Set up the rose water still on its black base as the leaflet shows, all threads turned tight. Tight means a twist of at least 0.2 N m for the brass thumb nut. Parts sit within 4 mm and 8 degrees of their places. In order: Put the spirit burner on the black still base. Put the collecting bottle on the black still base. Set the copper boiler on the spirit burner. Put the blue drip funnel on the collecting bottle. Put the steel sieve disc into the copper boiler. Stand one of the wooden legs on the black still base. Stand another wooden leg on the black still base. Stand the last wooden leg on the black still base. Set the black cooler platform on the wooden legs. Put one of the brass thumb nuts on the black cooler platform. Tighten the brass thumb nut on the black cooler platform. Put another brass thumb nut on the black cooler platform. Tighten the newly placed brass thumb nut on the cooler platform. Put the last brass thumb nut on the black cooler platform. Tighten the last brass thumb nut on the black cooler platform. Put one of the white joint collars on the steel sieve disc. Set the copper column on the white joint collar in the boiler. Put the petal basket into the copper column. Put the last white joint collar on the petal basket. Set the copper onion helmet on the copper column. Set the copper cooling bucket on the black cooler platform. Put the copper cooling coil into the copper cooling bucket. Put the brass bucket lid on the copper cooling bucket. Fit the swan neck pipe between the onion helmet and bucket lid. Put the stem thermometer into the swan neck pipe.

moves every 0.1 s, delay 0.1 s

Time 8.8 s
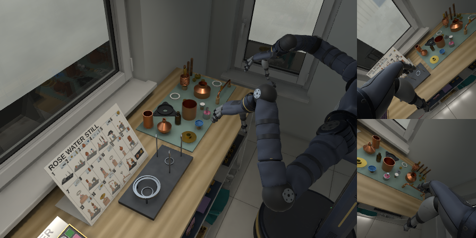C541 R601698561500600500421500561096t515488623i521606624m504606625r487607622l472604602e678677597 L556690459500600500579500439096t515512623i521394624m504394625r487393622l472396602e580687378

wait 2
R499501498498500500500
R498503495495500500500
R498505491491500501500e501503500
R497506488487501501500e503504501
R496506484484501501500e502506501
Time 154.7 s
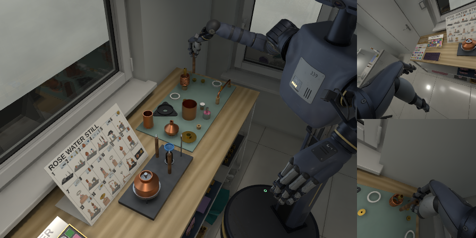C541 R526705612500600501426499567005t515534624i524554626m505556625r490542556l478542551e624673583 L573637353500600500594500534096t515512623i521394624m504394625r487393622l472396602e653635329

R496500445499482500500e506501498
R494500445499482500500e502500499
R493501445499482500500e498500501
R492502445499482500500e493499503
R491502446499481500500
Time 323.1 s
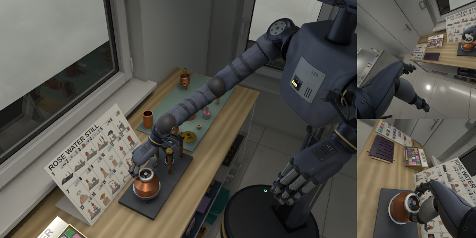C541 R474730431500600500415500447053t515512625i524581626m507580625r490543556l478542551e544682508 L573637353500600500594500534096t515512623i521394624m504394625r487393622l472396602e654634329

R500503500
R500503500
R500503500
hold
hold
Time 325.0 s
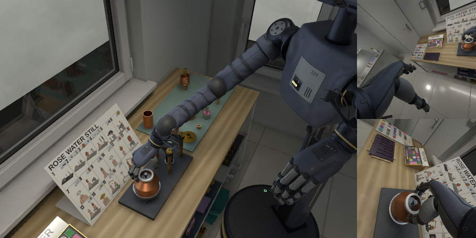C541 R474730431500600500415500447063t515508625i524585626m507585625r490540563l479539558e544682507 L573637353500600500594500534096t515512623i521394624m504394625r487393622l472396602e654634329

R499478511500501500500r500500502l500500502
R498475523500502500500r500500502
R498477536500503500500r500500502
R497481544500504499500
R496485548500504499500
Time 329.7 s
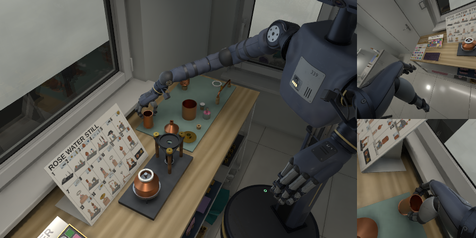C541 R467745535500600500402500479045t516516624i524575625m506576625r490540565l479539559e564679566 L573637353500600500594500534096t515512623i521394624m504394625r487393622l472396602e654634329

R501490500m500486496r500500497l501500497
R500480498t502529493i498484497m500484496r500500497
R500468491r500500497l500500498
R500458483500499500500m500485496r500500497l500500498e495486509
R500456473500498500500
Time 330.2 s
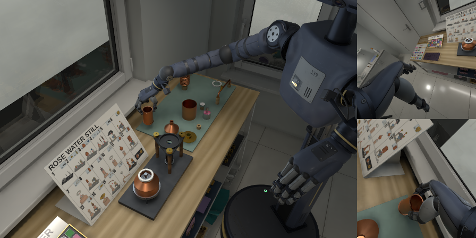C541 R467732532500600500402500479044t515516624i523574626m506575625r490540560l479539555e563675569 L573637353500600500594500534096t515512623i521394624m504394625r487393622l472396602e654634329

R501461465500497500500t501530493r500501497l500501498
R502466458
R501469455499498500500
R501472453500497500500r499501499l500501498
R501474452500497500500
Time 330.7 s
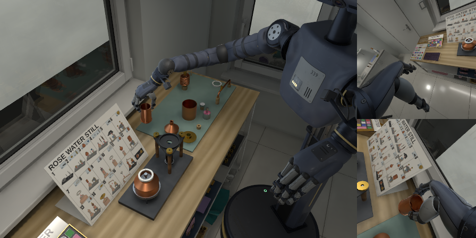C541 R468713509500600500403500474044t514516624i524574626m506575625r490541557l479541552e556675563 L573637353500600500594500534096t515512623i521394624m504394625r487393622l472396602e654634329

R501475451500497500500
R502477451500497500500t503530493r500501499l500501499
R502478450500497500500
R501480450
R502484449499498500500
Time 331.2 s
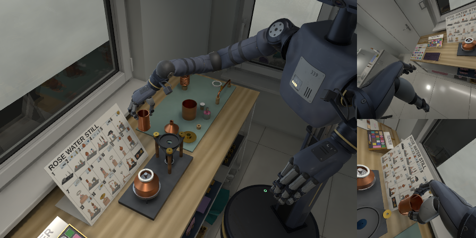C541 R468701482500600500405500470044t515516624i524574626m506575625r490542556l478542550e545676545 L573637353500600500594500534096t515512623i521394624m504394625r487393622l472396602e654634329

R503489448499497500500
R504496447500497500500
R505501447500497500500
R507508447
R508512449500498500500
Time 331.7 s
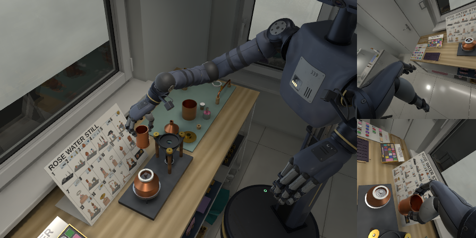C541 R470700452500600500406500465044t515516624i524574626m506575625r490542556l478542550e539676523 L573637353500600500594500534096t515512623i521394624m504394625r487393622l472396602e654634329

R509515452e499500466
R508514457500499501500
R506512468500499501500
R503507478
R502503490
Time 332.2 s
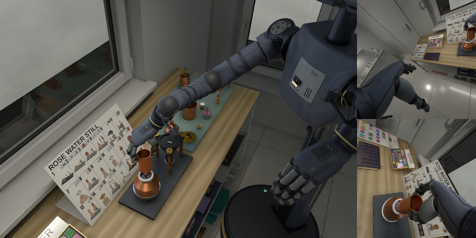C541 R474707431500600501407500463044t515516624i524574626m506575625r490542556l478542550e539676507 L573637352500600500594500534096t515512623i521394624m504394625r487393622l472396602e654634329

R501500498
hold
hold
R500500500
R500502500
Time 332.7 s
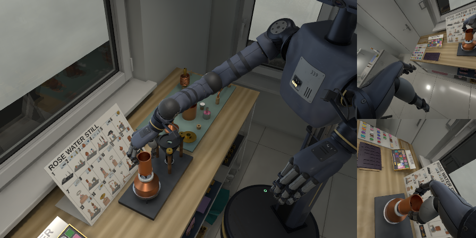C541 R474707431500600500407500463044t515516624i524574626m506575625r490542556l478542550e539676507 L573637353500600500594500534096t515512623i521394624m504394625r487393622l472396602e654634329

R500504500
R500505500500500499500
R501505501
R501505501
R500505500
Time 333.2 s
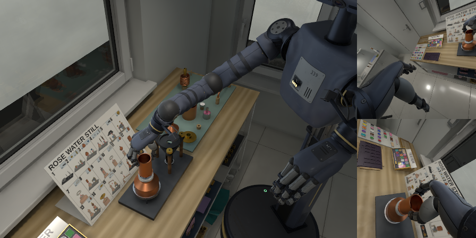C541 R474710431501600500407501463044t515516624i524574626m506575625r490542556l478542550e540677506 L573637353500600500594500534096t515512623i521394624m504394625r487393622l472396602e654634329

R500504500
R500504500
R500503500
R500502500
R500503500
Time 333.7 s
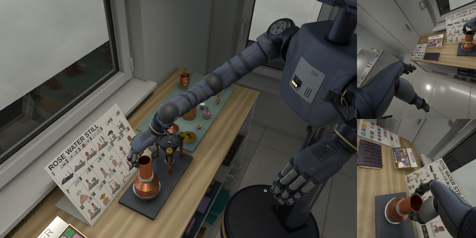C541 R474713431500600500407501463044t515516624i524574626m506575625r490542556l478542550e540677506 L573637353500600500594500534096t515512623i521394624m504394625r487393622l472396602e654634329

R501504500
R501504500
R500504500
hold
hold
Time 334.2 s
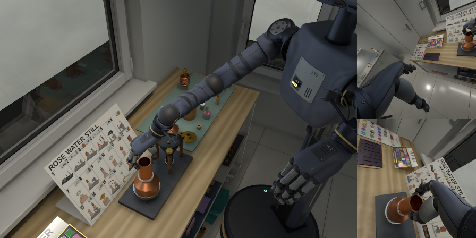C541 R474714431500600500407500463044t515516624i524574626m506575625r490542556l478542550e541678506 L573637353500600500594500534096t515512623i521394624m504394625r487393622l472396602e654634329

hold
R501502501
R501503501
R500505500
R500506500
R500500500500500500500
hold
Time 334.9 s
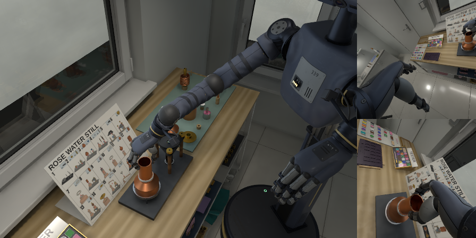C541 R474714431500600500407500463044t515516624i524574626m506575625r490542556l478542550e541678506 L573637353500600500594500534096t515512623i521394624m504394625r487393622l472396602e654634329

hold
R500500501
hold
hold
Rt502523496i499489498m499489497r500501500
R500501501500500499500t500508499i500496499m500496499r500501500
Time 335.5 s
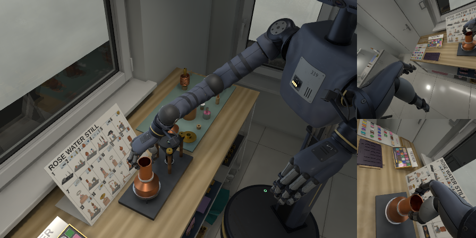C541 R474714431500600500407500463044t515516624i524574626m506575625r490543556l478542550e541678506 L573637353500600500594500534096t515512623i521394624m504394625r487393622l472396602e654634329

Rt500499500i500501500m500501500r500499500
Rt500498500i500502500m500502500r500499500
Rt500497500i500503500m500503500
R500500500t500497500i500504500m500504500
Rt500491500i500512500m500511500r500499504l500498503
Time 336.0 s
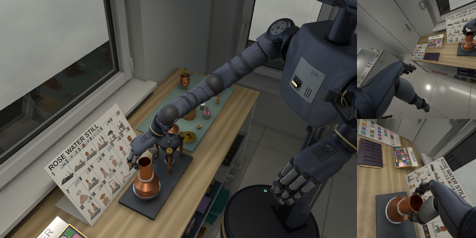C541 R474715431501600500407501463052t515512624i524578626m506579625r490542556l478542550e541678506 L573637353500600500594500534096t515512623i521394624m504394625r487393622l472396602e654634329

Rl500499503
Rt500495500r500499507l501498506
Rt500499500l501499503
Rr500500504l501498503
Rl501499502
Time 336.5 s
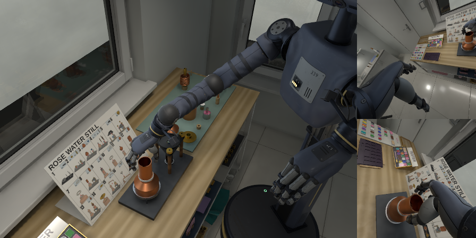C541 R474715431501600500407501463069t514504625i524589626m506588625r490540564l479539557e541678506 L573637353500600500594500534096t515512623i521394624m504394625r487393622l472396602e654634329

R500499500r500500502l500500502
R500495500
R500490500l500500501
R500488500l500500501
R500490501
R500494501
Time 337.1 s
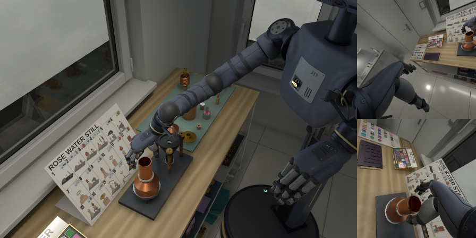C541 R474711431501600500407501463069t514505625i524589626m506588625r490540566l479539559e540677506 L573637353500600500594500534096t515512623i521394624m504394625r487393622l472396602e654634329

hold
hold
hold
R500491500t501508500i500492500m500492500
R500480500500499500500t501511500i500489500m500488500
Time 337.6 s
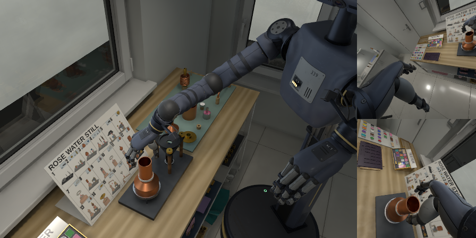C541 R474708431501600500407501463065t515506625i524586626m506586625r490540566l478539559e540676506 L573637353500600500594500534096t515512623i521394624m504394625r487393622l472396602e654634329

R500467501t500511500i500489500m500488500
R501457502500498500500t500510500i500488500m500488500
R501450504t500510500i500488500m500489500
R502449507500498500500t500510500i500494500m500495500
R503448510500497500500t500502499i499497499m500497499
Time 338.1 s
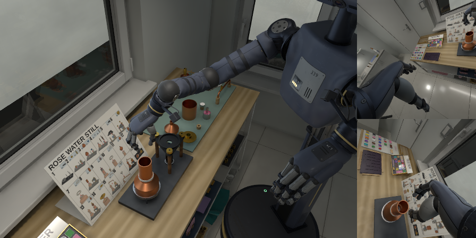C541 R474685433500600500408500460029t515524625i524568626m506568625r490540566l478539559e534668506 L573637353500600500594500534096t515512623i521394624m504394625r487393622l472396602e654634329

R504449515500497500500t501516496i499490498m500490497r500500498l501500499e487478507
R507453522500497500500t500503499i500498499m500498499r500499500l501500500e489481513
R509460529501497499500t501513497i499494499m500495499r500500499l500501499e492486518
R512474538500497499500t499495502i500504501m500504502r500500501l500500501
R514488546500497499500
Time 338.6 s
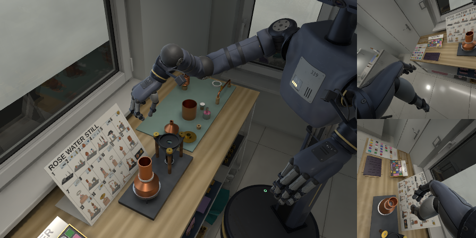C541 R479662446500600500411500455013t516535622i523562624m506563624r490540565l479539559e530661516 L573637352500600501594500534096t515512623i521394624m504394625r487393622l472396602e654634329

R515502549500497500500i501504501m500504501
R516512549500497500500
R517518548501497499500
R518521546501497499500
R519524544500497499500
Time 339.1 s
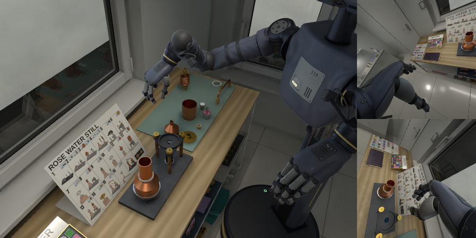C541 R488667473500600500414500450024t515528624i524566625m506566625r490540566l479539560e538670540 L573637353500600500594500534096t515512623i521394624m504394625r487393622l472396602e654634329

R520526542500497499500
R521527541500496499500
R522529539500496500500
R522531537501497500500
R522531536501497499500
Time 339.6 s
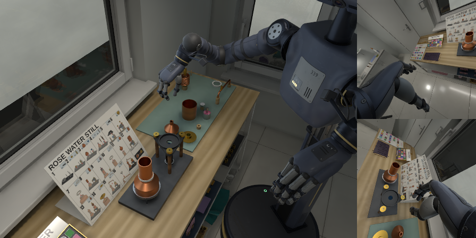C541 R500683495500600500417500444024t515528624i524566625m506567625r490540566l479539560e559675565 L573637353500600500594500534096t515512623i521394624m504394625r487393622l472396602e654634329

R523532535500497499500
R523532535500497500500
R524532535500497500500e552497527
R524533535500497500500e553500519
R525533535e554502513
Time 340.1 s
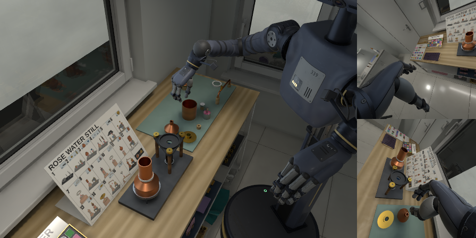C541 R513700514499600499420499439024t515528624i524566625m506567625r490540566l479539560e587674582 L573637353500600500594500534096t515512623i521394624m504394625r487393622l472396602e654634329

R525532535501498499500e553501509
R526532534501497499500e551500504
R526532534501497500500
R526532535500498500500
R526531535500498499500
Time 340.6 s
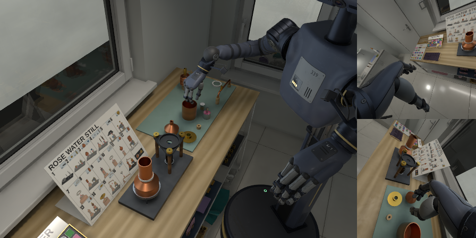C541 R527718533499600499423499436024t515528624i524566625m506567625r490540566l479539560e616673584 L573637353500600500594500534096t515512623i521394624m504394625r487393622l472396602e654634329

R526531534501498499500
R526531533501498500500
R525529532
R523526529500499500500
R517520522
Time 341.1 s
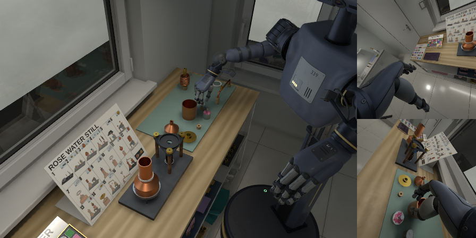C541 R541734551500600500425500434024t515528624i524566625m506567625r490540566l479539560e633669581 L573637353500600500594500534096t515512623i521394624m504394625r487393622l472396602e654634329

R511514514500499500500
R505507507
R502502502
hold
hold
R500506499
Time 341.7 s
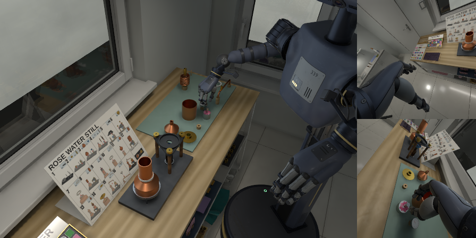C541 R544738555500600500426499433024t515528624i524566625m506567625r490540566l479539560e636669581 L573637353500600500594500534096t515512623i521394624m504394625r487393622l472396602e654634329

R500513499
R501517499
R500518499
R500516500
R500511500
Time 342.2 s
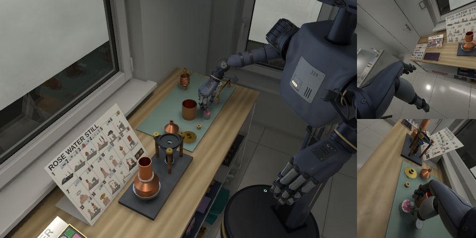C541 R544746555500600500426500433024t515528624i524566625m506567625r490540566l479539560e634673579 L573637353500600500594500534096t515512623i521394624m504394625r487393622l472396602e654634329

hold
hold
hold
Rt500506500i500495500m500495500
hold
Rt500506500i500495500m500495500
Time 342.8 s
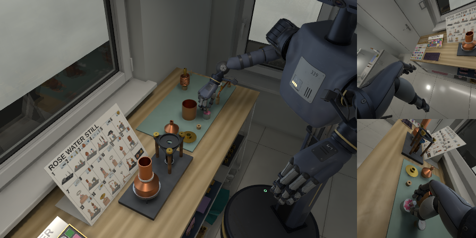C541 R544748555500600500426500433018t515531625i524563626m506564625r490540566l479539560e634673578 L573637353500600500594500534096t515512623i521394624m504394625r487393622l472396602e654634329

Rt500505500i500495500m500495500
Rt500505500i500495500m500495500
Rt500505500i500494500m500495500
Rt500500499i500499500m500495500
Rt501503499i499498499m500499499
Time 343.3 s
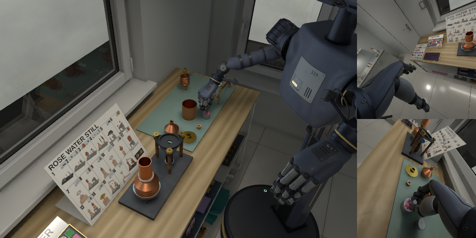C541 R544747555500600500426500433006t515536625i524557626m506557626r490540566l479539560e634673578 L573637353500600500594500534096t515512623i521394624m504394625r487393622l472396602e654634329

Rt501510497i499496498m500498498r500500499l500500499
Rt501515496i499493498m500497498r500500497l500500497
R500495499m500495498l501500497
R500487498500499500500i498492497r500500497l501501497
R497477492500497500500t502512496i497491497m499494497r500500497l501501497
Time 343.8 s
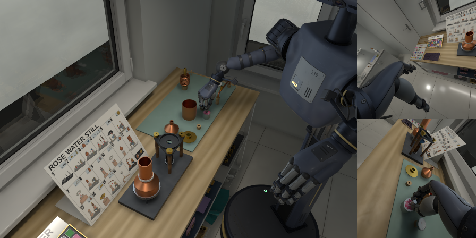C541 R544747554500600500426500433004t514538624i525557626m506556625r490540563l479539557e634673579 L573637353500600500594500534096t515512623i521394624m504394625r487393622l472396602e654634329

R492468481500495499500r500500497
R487465471500493499500r500500497l500500498
R484467464500492500500t502513495m500495498r500500497l500500498
R483469460500492500500i498490496
R482471458500491500500r499501498l500501498
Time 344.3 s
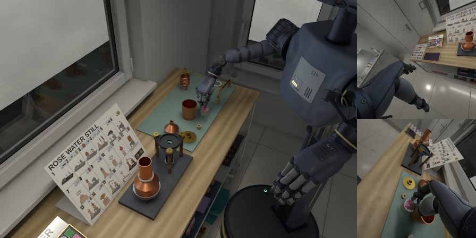C541 R538729540500600500434500425003t514538624i524557626m506555625r491540558l479540553e624669585 L573637353500600500594500534096t515512623i521394624m504394625r487393622l472396602e654634329

R482473457500491500500t502514495
R481474456500490500500
R480475456499490500500t503514495r500501499l500501499e447502501
R479475457499490500500e445501497
R479475457499490500500e444499492
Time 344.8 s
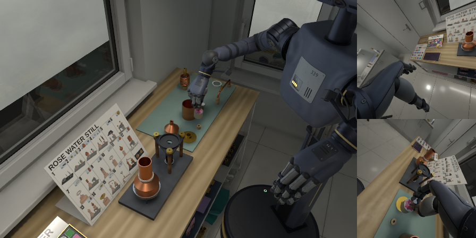C541 R527715516500600500449501414003t514538624i524557626m506555625r490541557l478541551e596670587 L573637353500600500594500534096t515512623i521394624m504394625r487393622l472396602e654634329

R479476458499490500500r500502499e446502486
R479477459499490500500e449509477
R478477458499490500500e451515468
R476477457499490500500
R475478456499490500500
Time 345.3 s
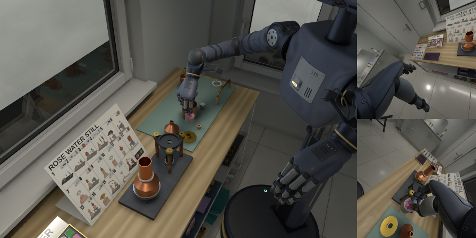C541 R515702493501600501466501406003t514538624i524557626m506555625r490543556l478542551e567674573 L573637353500600500594500534096t515512623i521394624m504394625r487393622l472396602e654634329

R475479456499491501500
R474481456499491501500
R473484456500491500500
R472487456500491500500
R471490456499492501500
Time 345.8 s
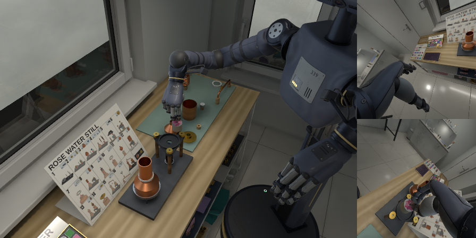C541 R501692469501600501484501401003t514538624i524557626m506555625r490543556l478542551e545675546 L573637353500600500594500534096t515512623i521394624m504394625r487393622l472396602e654634329

R470492456499493501500
R470495456499493501500
R469498457499493501500
R469500458500494501500
R470502460500496501500
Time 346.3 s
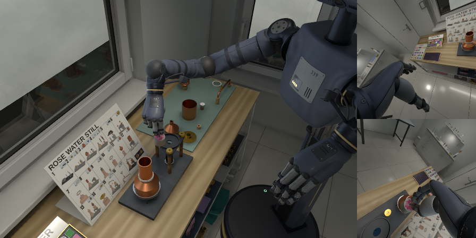C541 R484689445501600500498500400003t514538624i524557626m506555625r490543556l478542551e532665518 L573637353500600500594500534096t515512623i521394624m504394625r487393622l472396602e654634329

R475503466499497501500
R483504476499498501500
R490504487499499501500
R495503496
hold
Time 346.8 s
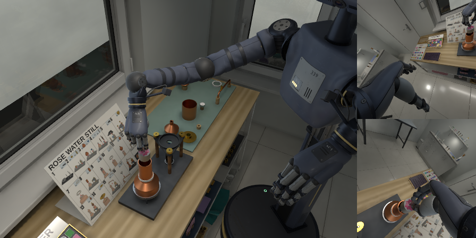C541 R474691431501600500504500400003t514538624i524557626m506555625r490543556l478542551e529657503 L573637352500600500594500534096t515512623i521394624m504394625r487393622l472396602e654634329

R500500501
hold
hold
R500502501499500500500
R500503501498500499500
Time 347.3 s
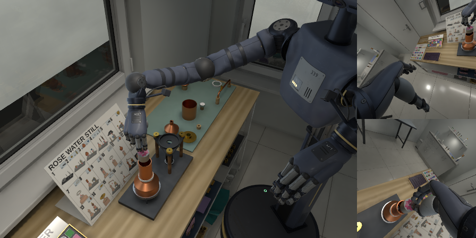C541 R474691431500600500503500400003t514538624i524557626m506555625r490543556l478542551e530658504 L573637353500600500594500534096t515512623i521394624m504394625r487393622l472396602e654634329

R500504501
R500503501499500499500
R500503501498500499500
R500503501
R500503502498500500500
